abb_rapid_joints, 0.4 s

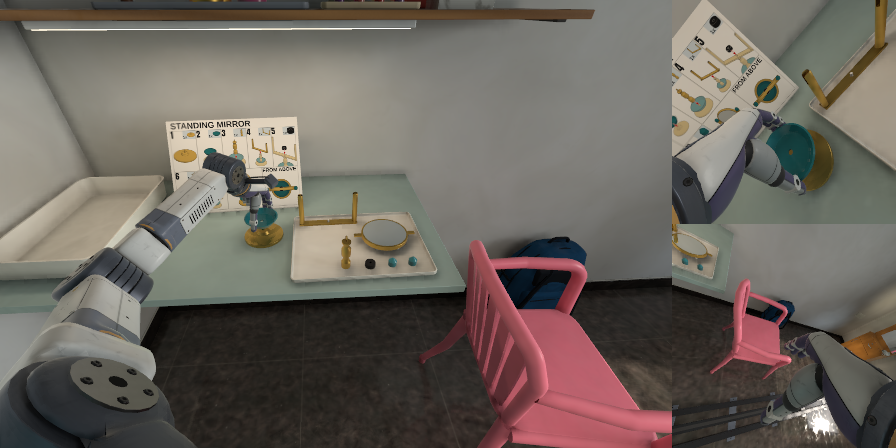R joints 81 73 -44 132 85 -95 46, 419 -269 304, 0 0 -100, 99 17 0, 96, tips 15 -12 123, 21 106 124, 4 106 125, -13 107 122, -28 104 102. L joints 30 63 -11 70 52 -65 13, 571 648 72, 0 0 -100, -90 -43 0, 87, tips 15 6 125, 24 -97 125, 6 -95 125, -10 -43 56, -22 -42 51. Torso joints 641. Base. Head 36 36. Camera 121 51 568, 65 47 -59, 59 -81 0
T_ROB_R: MoveAbsJ [80.6,72.5,-43.6,132.4,85.3,-94.8,46.5], vmax, fine, tool0;
T_ROB_R: g_MoveTo 96.0;
T_ROB_R: Set_thumb [14.9,-12.1,123.1];
T_ROB_R: Set_index [21.1,105.7,124.2];
T_ROB_R: Set_middle [4.0,106.3,125.3];
T_ROB_R: Set_ring [-12.5,106.7,121.6];
T_ROB_R: Set_little [-28.1,104.4,102.2];
T_ROB_L: MoveAbsJ [30.4,62.8,-10.8,69.7,51.7,-65.2,12.8], vmax, fine, tool0;
T_ROB_L: g_MoveTo 87.0;
T_ROB_L: Set_thumb [14.9,6.1,124.7];
T_ROB_L: Set_index [24.0,-97.3,125.4];
T_ROB_L: Set_middle [6.2,-94.5,125.4];
T_ROB_L: Set_ring [-10.4,-42.5,56.1];
T_ROB_L: Set_little [-21.9,-41.8,50.6];
Set_torso [641.2];
Set_base [0.0,0.0,0.0];
Set_head [36.0,36.2];

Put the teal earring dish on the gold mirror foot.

T_ROB_R: MoveAbsJ [80.7,72.5,-43.6,132.4,85.3,-94.9,46.5], vmax, fine, tool0;
T_ROB_R: Set_thumb [14.9,-12.0,123.1];
T_ROB_R: Set_index [21.1,105.6,124.3];
T_ROB_R: Set_ring [-12.6,106.7,121.6];
T_ROB_L: MoveAbsJ [30.1,62.1,-11.0,68.9,51.3,-64.2,12.6], vmax, fine, tool0;
T_ROB_L: g_MoveTo 72.0;
T_ROB_L: Set_thumb [15.9,-10.3,126.9];
T_ROB_L: Set_index [23.4,-87.6,126.9];
T_ROB_L: Set_middle [6.1,-88.6,125.3];
T_ROB_L: Set_ring [-10.4,-43.1,56.1];
T_ROB_L: Set_little [-21.3,-41.3,50.7];
Set_base [0.1,-0.1,0.0];
Set_head [35.9,36.2];
